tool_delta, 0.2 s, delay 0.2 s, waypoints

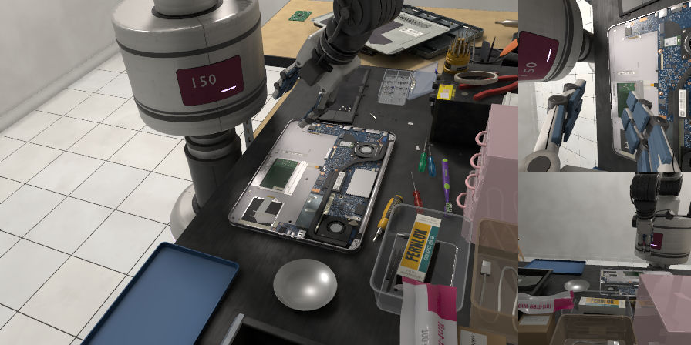R 31 444 755, -38 82 43, 60 57 -55, 61. Camera 616, -6 63 78, 100 10 0

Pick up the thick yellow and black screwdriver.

R517603464466445505485
